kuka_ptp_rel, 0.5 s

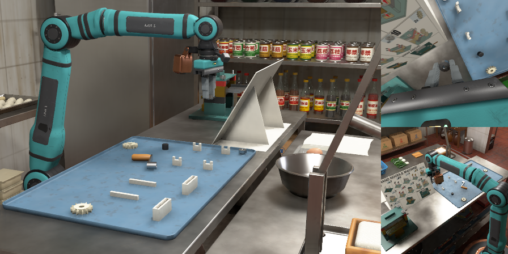R joints -11 6 86 0 87 -157, 708 127 177, 1 0 -100, -21 -98 -1, 25. Base. Camera 1422 -1436 495, -43 87 -25, 89 45 0

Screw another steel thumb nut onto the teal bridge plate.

PTP_REL {A1 -11.20, A2 -6.47, A3 5.91, A4 0.04, A5 -0.06, A6 1.93}
GRIP(0.9)
